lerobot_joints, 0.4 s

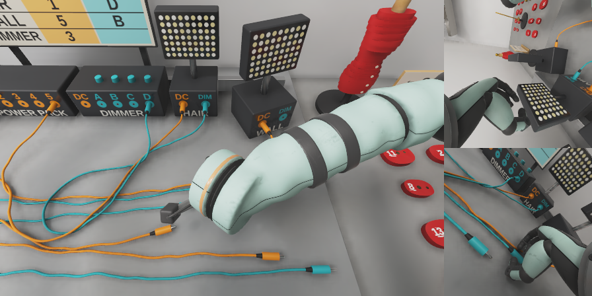R joints 108 38 -84 127 89 -111 146, 447 13 809, -1 0 -100, 100 9 -1, 11, tips 15 23 90, 14 56 92, 5 36 62. L joints 102 50 -36 80 109 -93 -17, 675 100 1071, 57 6 -82, -11 99 -1, 8, tips 15 -24 91, 15 -54 91, 5 -36 63. Torso joints 112. Base. Head 0 34. Camera 246 1 1201, 61 0 -79, 0 -100 0
{"right_j1.pos": 107.8, "right_j2.pos": 37.7, "right_j3.pos": -84.4, "right_j4.pos": 126.7, "right_j5.pos": 88.5, "right_j6.pos": -110.8, "right_j7.pos": 145.9, "right_grip.pos": 13, "right_thumb_x.pos": 14.8, "right_thumb_y.pos": 22.8, "right_thumb_z.pos": 90.1, "right_index_x.pos": 14.4, "right_index_y.pos": 55.8, "right_index_z.pos": 91.5, "right_middle_x.pos": 5.1, "right_middle_y.pos": 36.5, "right_middle_z.pos": 62.4, "left_j1.pos": 102.1, "left_j2.pos": 49.5, "left_j3.pos": -35.6, "left_j4.pos": 80.1, "left_j5.pos": 109.1, "left_j6.pos": -92.6, "left_j7.pos": -16.7, "left_grip.pos": 10, "left_thumb_x.pos": 14.9, "left_thumb_y.pos": -24.4, "left_thumb_z.pos": 90.6, "left_index_x.pos": 14.7, "left_index_y.pos": -54.5, "left_index_z.pos": 91.3, "left_middle_x.pos": 5.2, "left_middle_y.pos": -36.4, "left_middle_z.pos": 62.5, "t1.pos": 111.8, "forward.pos": 0.0, "left.pos": 0.0, "turn_left.pos": 0.0, "pan.pos": -0.1, "tilt.pos": 33.9}

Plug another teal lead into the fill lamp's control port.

{"right_j1.pos": 107.4, "right_j2.pos": 37.1, "right_j3.pos": -85.2, "right_j4.pos": 128.1, "right_j5.pos": 88.0, "right_j6.pos": -111.9, "right_j7.pos": 148.3, "right_grip.pos": 14, "right_thumb_x.pos": 14.7, "right_thumb_y.pos": 22.7, "right_thumb_z.pos": 90.2, "right_index_x.pos": 14.1, "right_index_y.pos": 55.7, "right_index_z.pos": 91.4, "right_middle_x.pos": 5.5, "right_middle_y.pos": 36.5, "right_middle_z.pos": 62.0, "left_j1.pos": 102.0, "left_j2.pos": 49.5, "left_j3.pos": -35.6, "left_j4.pos": 80.1, "left_j5.pos": 109.1, "left_j6.pos": -92.5, "left_j7.pos": -16.8, "left_grip.pos": 10, "left_thumb_x.pos": 14.9, "left_thumb_y.pos": -24.2, "left_thumb_z.pos": 90.7, "left_index_x.pos": 14.6, "left_index_y.pos": -54.6, "left_index_z.pos": 91.4, "left_middle_x.pos": 5.2, "left_middle_y.pos": -36.5, "left_middle_z.pos": 62.0, "t1.pos": 112.0, "forward.pos": 0.0, "left.pos": -0.1, "turn_left.pos": 0.0, "pan.pos": -0.3, "tilt.pos": 33.8}
